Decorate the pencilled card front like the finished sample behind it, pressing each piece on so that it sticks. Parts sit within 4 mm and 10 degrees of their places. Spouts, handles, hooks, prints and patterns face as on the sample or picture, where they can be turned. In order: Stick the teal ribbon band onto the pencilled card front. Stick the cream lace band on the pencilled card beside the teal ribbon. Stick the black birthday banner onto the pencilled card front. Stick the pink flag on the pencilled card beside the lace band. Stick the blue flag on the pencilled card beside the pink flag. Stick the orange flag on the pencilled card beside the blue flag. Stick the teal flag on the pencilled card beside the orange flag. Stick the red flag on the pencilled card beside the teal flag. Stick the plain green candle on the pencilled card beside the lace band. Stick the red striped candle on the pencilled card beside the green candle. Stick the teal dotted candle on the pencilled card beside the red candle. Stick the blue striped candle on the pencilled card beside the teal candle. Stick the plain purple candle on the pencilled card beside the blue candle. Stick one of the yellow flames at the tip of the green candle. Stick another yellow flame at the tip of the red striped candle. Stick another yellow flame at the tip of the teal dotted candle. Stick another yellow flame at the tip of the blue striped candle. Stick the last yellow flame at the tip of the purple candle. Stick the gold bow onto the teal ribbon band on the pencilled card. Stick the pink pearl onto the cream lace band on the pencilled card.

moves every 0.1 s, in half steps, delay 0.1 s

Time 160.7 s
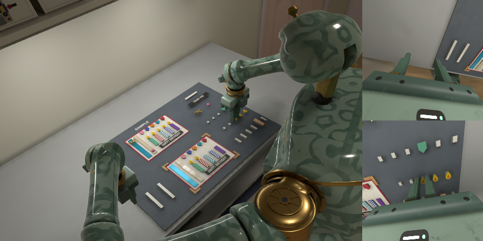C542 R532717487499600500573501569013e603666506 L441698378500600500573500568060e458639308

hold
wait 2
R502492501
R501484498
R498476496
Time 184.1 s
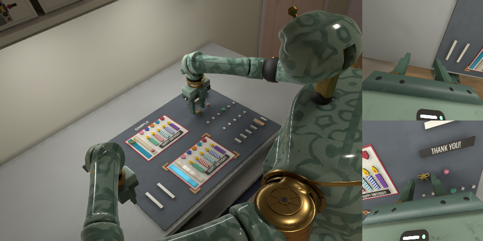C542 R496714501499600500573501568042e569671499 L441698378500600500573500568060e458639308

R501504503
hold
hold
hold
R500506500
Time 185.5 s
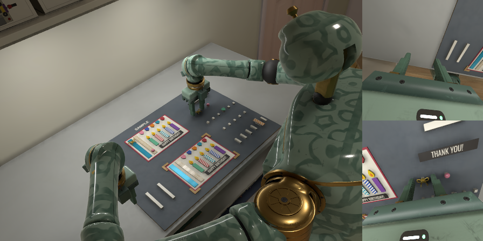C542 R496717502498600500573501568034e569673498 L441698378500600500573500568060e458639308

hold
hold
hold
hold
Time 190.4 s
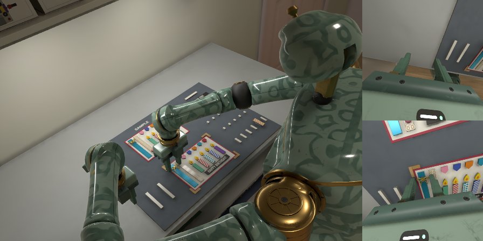C542 R473716432499600500573501568035e536673467 L441698378500600500573500568060e458639308

R501496498
hold
hold
R501498498500500500465
hold
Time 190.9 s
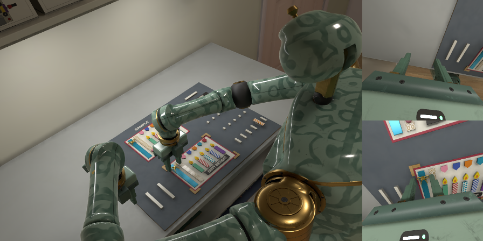C542 R473716431499600500573501568035e535673468 L441698378500600500573500568060e458639308

hold
hold
R502500501
R502504501
R502506501
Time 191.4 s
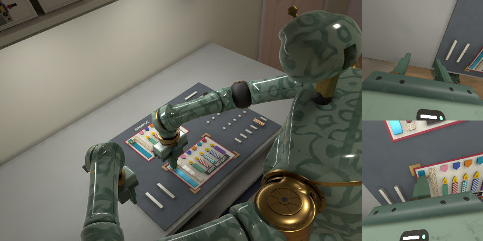C542 R473716431499600500573501568000e535673468 L441698378500600500573500568060e458639308

R501508498
R501510498
hold
hold
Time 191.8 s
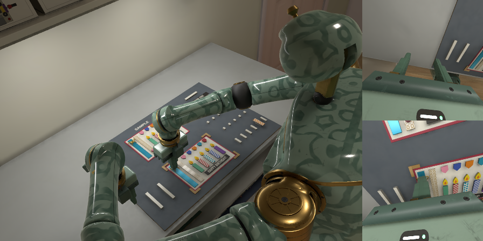C542 R473717431499600500573501568000e536673467 L441698378500600500573500568060e458639308

hold
R500496500
R502486501
R503474509
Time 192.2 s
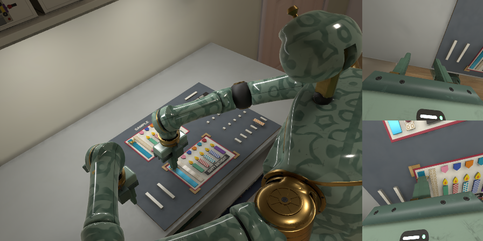C542 R473716431499600500573501568000e535672468 L441698378500600500573500568060e458639308

R510470521500500500524
R520480543e521496535
R529492566e536506547
R538500586
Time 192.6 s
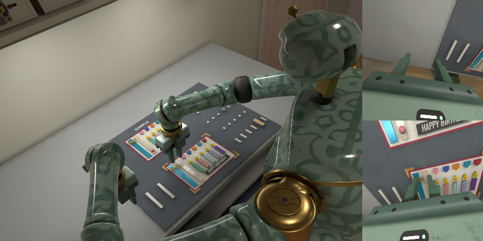C542 R477712440499600500573501568024e539671475 L441698378500600500573500568060e458639308

R543502596
R545502600
R544502602e564504553
R544500602e563506546
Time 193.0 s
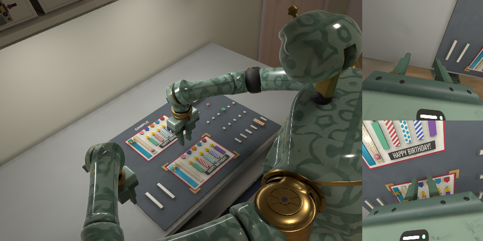C542 R486712462499600500573501568024e552672488 L441698378500600500573500568060e458639308

R545502600
R544500602
R544500602
R545500600e556498527
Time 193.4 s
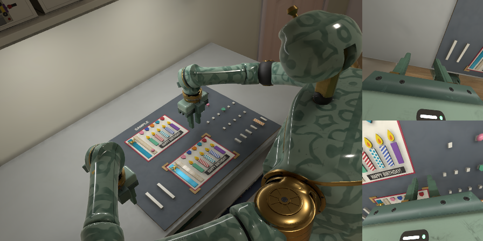C542 R494712481499600500573501568024e563672495 L441698378500600500573500568060e458639308

R543502599e553500522
R540502593e545498519
R536502580e538496515
R530502564
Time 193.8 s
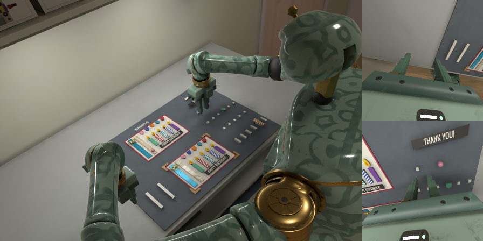C542 R503713501499600500573501568024e574671500 L441698378500600500573500568060e458639308

R522504550
R514508533
R509510520
R505508508
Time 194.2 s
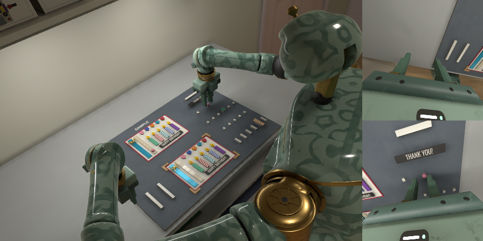C542 R507714511499600500573501568024e579671502 L441698378500600500573500568060e458639308

R502504501
hold
hold
hold
R500506500
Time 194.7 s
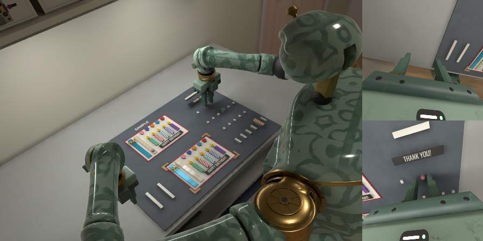C542 R508715512499600500573500568024e579671502 L441698378500600500573500568060e458639308

R500512500
R500510500
R500504500
hold
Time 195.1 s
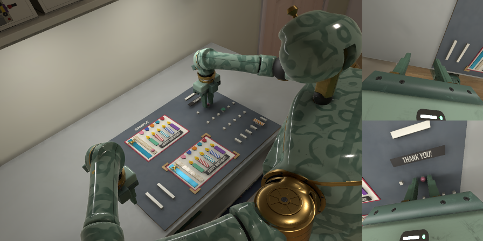C542 R508717512499600500573500568024e579672501 L441698378500600500573500568060e458639308

hold
R500498500500500500476
hold
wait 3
R501500498
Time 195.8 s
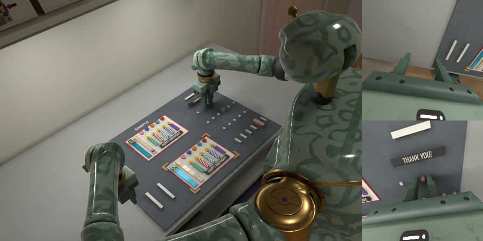C542 R508717512499600500573500568012e579672501 L441698378500600500573500568060e458639308

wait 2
R501492498
R501484498
R500472496
R498466484
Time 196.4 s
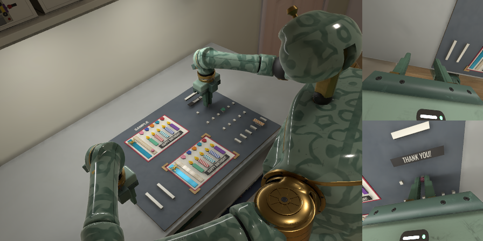C542 R507715512499600500573500568012e579671502 L441698378500600500573500568060e458639308

R494474461
R492488435
R490498413e487510491
R487502399
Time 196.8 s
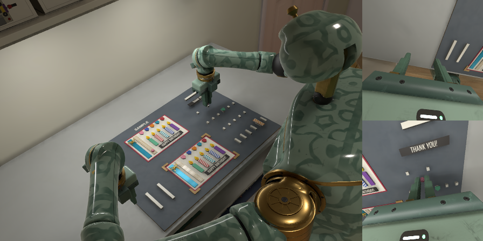C542 R506711504499600501573500568012e578669503 L441698378500600500573500568060e458639308

R484504395500498500500
R486502396
R487502394e462510481
R487504394e456512476
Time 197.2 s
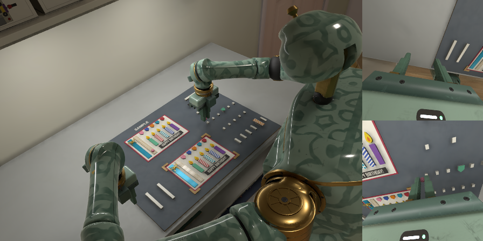C542 R503711479499600501573500569012e570671499 L441698378500600500573500568060e458639308

R484504395e451510473
R484502395e448506469
R487502394e446506465
R486502396e444504462
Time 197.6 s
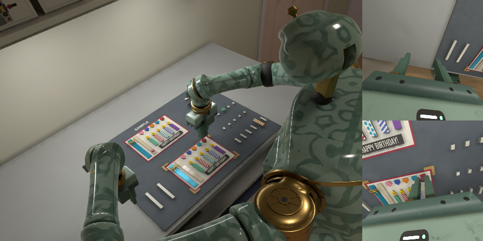C542 R500713457500600501573500569012e559673492 L441698378500600500573500568060e458639308

R486502396e443504456
R486502396e444504450
R488502404e449504450
R490502415e456504453
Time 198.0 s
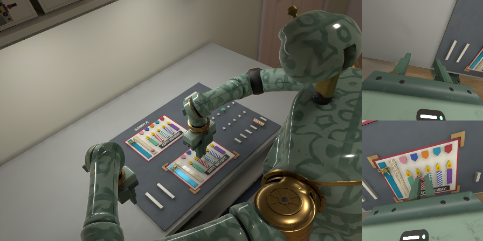C542 R497713437500600501573500569012e549673484 L441698378500600499573500568060e458639308

R491504432e467504460
R493504448e477504466
R497506465
R499510480
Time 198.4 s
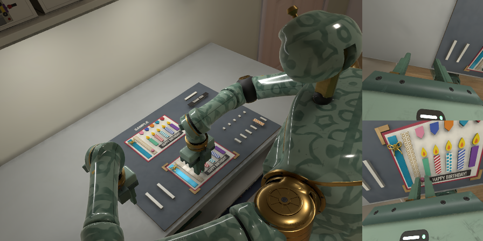C542 R495714421500600500573500569012e541674474 L441698378500600500573500568060e458639308

R499510490
hold
hold
R502500501
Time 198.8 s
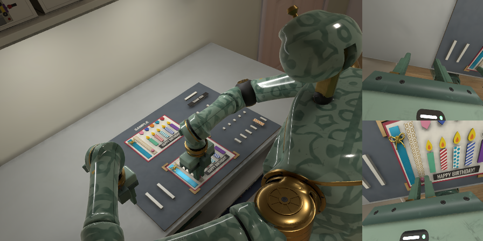C542 R494716419500600500572500569012e540675473 L441698378500600500573500568060e458639308

hold
hold
hold
R501504498
R501510498
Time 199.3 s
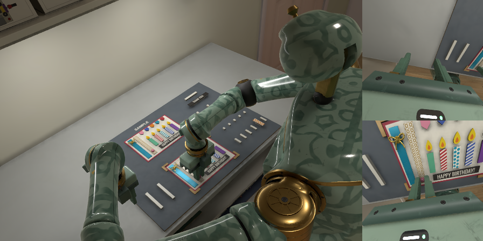C542 R495717419500600500572500569012e541676473 L441698378500600500573500568060e458639308

R500512500
R500510500
hold
hold
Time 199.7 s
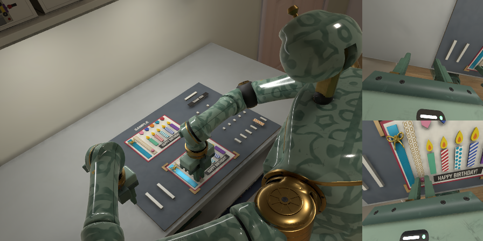C542 R494718419499600500572500569012e541677472 L441698378500600500573500568060e458639308

hold
R503502499
R503500499500500500510
R503500499500500500507
hold
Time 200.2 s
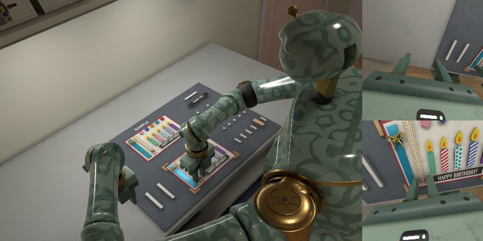C542 R495718419499600500572500569019e541677473 L441698378500600500573500568060e458639308

hold
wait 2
R500490500
R500482500
R500484500
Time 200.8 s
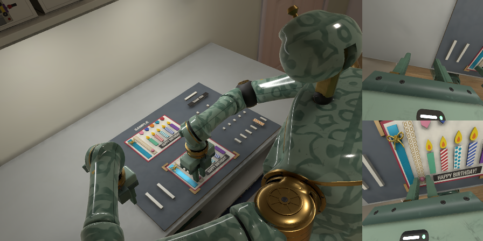C542 R495717419499600500572500569019e541675473 L441698378500600500573500568060e458639308

R500492500
R502496501
hold
R500498500500502500482
